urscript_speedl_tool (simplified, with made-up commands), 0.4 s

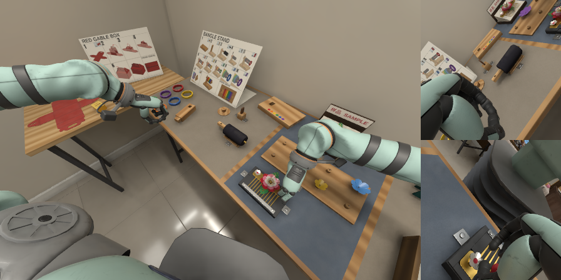R 209 468 146, 0 100 0, -63 0 -77, 9, tips 15 23 91, 15 53 92, 5 36 62. L -189 323 338, 0 100 0, -86 0 -51, 0, tips 15 -33 90, 16 -42 91, 6 -37 57. Base. Camera 1315, -5 79 62, 100 6 0

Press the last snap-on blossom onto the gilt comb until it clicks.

right: speedl(in_tool([0.002, 0.001, 0.034, 0.00, 0.00, 0.00]), a=5)
right: rq_move(251)
right: set_thumb([0.000, 0.005, 0.000])
right: set_index([0.000, -0.014, 0.000])
right: set_middle([0.000, 0.000, 0.000])
left: speedl(in_tool([0.000, 0.000, 0.000, 0.00, 0.00, 0.00]), a=5)
left: rq_move(255)
left: set_thumb([0.000, 0.000, 0.000])
left: set_index([0.000, 0.000, 0.000])
left: set_middle([0.000, 0.000, 0.000])
set_base([0.000, 0.000, 0.000])
